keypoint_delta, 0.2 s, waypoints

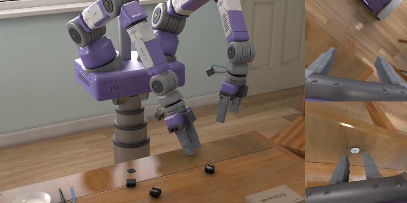R 111 664 1321, 39 88 -27, 57 0 82, 34. L 241 612 1469, -14 98 10, 57 0 82, 94. Camera 691, -1 36 93, 100 2 0

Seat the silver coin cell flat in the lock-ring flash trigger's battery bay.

R501508500500500499500500499 L500500501500500498500499498
